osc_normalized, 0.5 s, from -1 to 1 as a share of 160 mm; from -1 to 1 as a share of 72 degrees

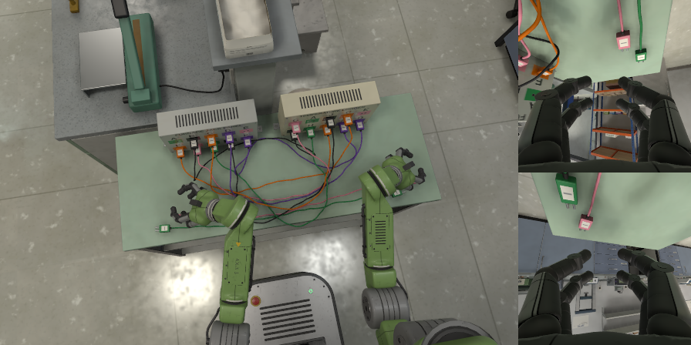R 496 -401 957, 26 -68 -68, 94 35 1, 36, tips 18 -26 147, 18 26 147, -18 26 147, -18 -26 147. L 498 275 962, 35 64 -68, -88 48 0, 36, tips 19 26 146, 18 -26 146, -18 -26 147, -18 26 147. Base. Camera 280 91 2014, 25 -4 -97, -17 -99 0

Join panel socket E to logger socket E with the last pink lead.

[-0.150, -0.141, -0.260, 0.003, 0.002, -0.243, 0.42, 0.000, 0.000, 0.000, 0.000, 0.000, 0.000, 0.000, 0.000, 0.000, 0.000, 0.000, 0.000, -0.153, 0.036, -0.280, 0.003, -0.002, 0.220, 0.43, 0.000, 0.000, 0.000, 0.000, 0.000, 0.000, 0.000, 0.000, 0.000, 0.000, 0.000, 0.000, 0.000, 0.000, 0.000]
